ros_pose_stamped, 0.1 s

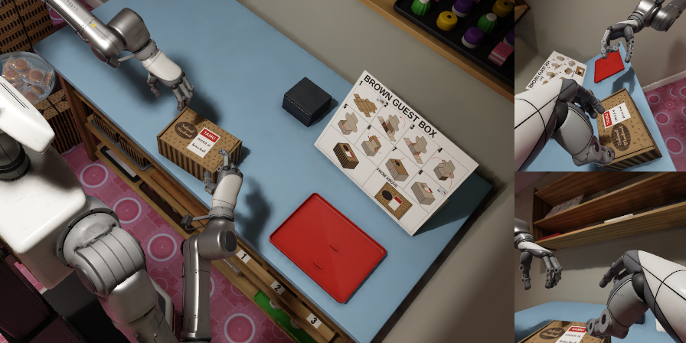R 466 -125 1017, 41 80 -44, 75 -2 67, 39, tips 12 13 134, 16 89 135, 7 47 80, -11 43 71. L 518 104 1039, 1 -4 -100, -29 96 -4, 59, tips 12 -14 134, 25 -89 136, 6 -89 136, -11 -90 131. Base. Camera -54 -621 2213, 42 29 -86, 67 -74 8
right_pose: {position: {x: 0.4661, y: -0.1251, z: 1.0170}, orientation: {x: -0.485, y: -0.698, z: -0.523, w: 0.067}}
right_gripper: {position: 0.0386}
right_thumb: {thumb_x: 0.0124, thumb_y: 0.0131, thumb_z: 0.1339}
right_index: {index_x: 0.0162, index_y: 0.0886, index_z: 0.1351}
right_middle: {middle_x: 0.0070, middle_y: 0.0472, middle_z: 0.0802}
right_ring: {ring_x: -0.0108, ring_y: 0.0434, ring_z: 0.0709}
left_pose: {position: {x: 0.5181, y: 0.1035, z: 1.0388}, orientation: {x: -0.146, y: 0.989, z: -0.019, w: 0.002}}
left_gripper: {position: 0.0590}
left_thumb: {thumb_x: 0.0125, thumb_y: -0.0135, thumb_z: 0.1344}
left_index: {index_x: 0.0248, index_y: -0.0885, index_z: 0.1356}
left_middle: {middle_x: 0.0064, middle_y: -0.0890, middle_z: 0.1356}
left_ring: {ring_x: -0.0110, ring_y: -0.0896, ring_z: 0.1309}
base: {forward: 0.0000, left: 0.0000, turn_left: 0.000}

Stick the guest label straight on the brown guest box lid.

right_pose: {position: {x: 0.4675, y: -0.1292, z: 1.0211}, orientation: {x: -0.485, y: -0.697, z: -0.524, w: 0.067}}
right_gripper: {position: 0.0382}
right_thumb: {thumb_x: 0.0122, thumb_y: 0.0131, thumb_z: 0.1339}
right_index: {index_x: 0.0162, index_y: 0.0888, index_z: 0.1351}
right_middle: {middle_x: 0.0070, middle_y: 0.0472, middle_z: 0.0801}
right_ring: {ring_x: -0.0108, ring_y: 0.0434, ring_z: 0.0710}
left_pose: {position: {x: 0.5166, y: 0.1095, z: 1.0435}, orientation: {x: -0.146, y: 0.989, z: -0.015, w: -0.001}}
left_gripper: {position: 0.0592}
left_thumb: {thumb_x: 0.0125, thumb_y: -0.0140, thumb_z: 0.1342}
left_index: {index_x: 0.0247, index_y: -0.0883, index_z: 0.1356}
left_middle: {middle_x: 0.0064, middle_y: -0.0885, middle_z: 0.1356}
left_ring: {ring_x: -0.0110, ring_y: -0.0888, ring_z: 0.1313}
base: {forward: 0.0000, left: -0.0001, turn_left: 0.000}
